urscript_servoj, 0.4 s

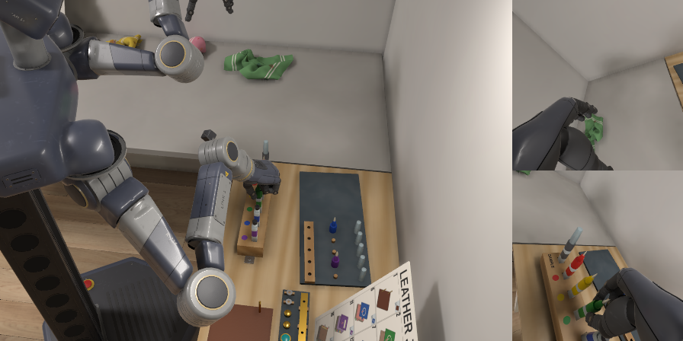R joints 61 65 -90 123 40 -80 50, 436 -163 113, 0 0 -100, 99 16 0, 6, tips 17 32 125, 16 62 126, 7 45 70, -10 41 62, -22 41 56. L joints -32 100 49 98 -70 -112 -56, 478 262 381, 0 0 -100, -100 0 0, 96, tips 15 12 123, 21 -106 124, 4 -106 125, -13 -107 122, -28 -104 102. Torso joints 509. Base. Camera 97 -908 1041, 28 63 -72, 91 -40 0
servoj([1.0566, 1.1267, -1.5622, 2.1525, 0.7018, -1.3936, 0.8737]) # right
rq_move(239) # right
set_thumb([0.017, 0.032, 0.125]) # right
set_index([0.016, 0.062, 0.126]) # right
set_middle([0.007, 0.045, 0.070]) # right
set_ring([-0.010, 0.041, 0.062]) # right
set_little([-0.022, 0.041, 0.056]) # right
servoj([-0.5581, 1.7494, 0.8540, 1.7128, -1.2270, -1.9634, -0.9812]) # left
rq_move(0) # left
set_thumb([0.015, 0.012, 0.123]) # left
set_index([0.021, -0.106, 0.124]) # left
set_middle([0.004, -0.106, 0.125]) # left
set_ring([-0.013, -0.107, 0.122]) # left
set_little([-0.028, -0.104, 0.102]) # left
set_torso([0.509])
set_base([0.000, 0.000, 0.0000])

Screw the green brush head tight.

servoj([1.0558, 1.1271, -1.5615, 2.1523, 0.7025, -1.3944, 0.8741]) # right
rq_move(233) # right
set_thumb([0.005, 0.032, 0.125]) # right
set_index([0.025, 0.063, 0.125]) # right
set_middle([0.007, 0.045, 0.069]) # right
set_little([-0.021, 0.041, 0.056]) # right
